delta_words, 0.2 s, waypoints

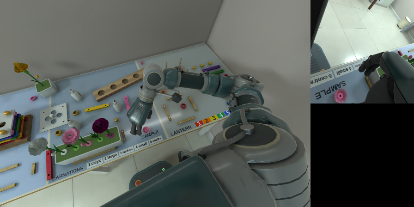R -50 516 191, -1 100 0, -53 0 -85, 64, tips 15 7 125, 24 86 126, 7 86 126, -9 40 66, -21 39 60. Base. Head -26 60. Camera 618, 0 87 49, 100 0 0

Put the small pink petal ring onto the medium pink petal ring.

R right 4 down 50 away 5 tipaway 0 close 9t500504500i500495500m500492500r500500499l500500499 B500500500
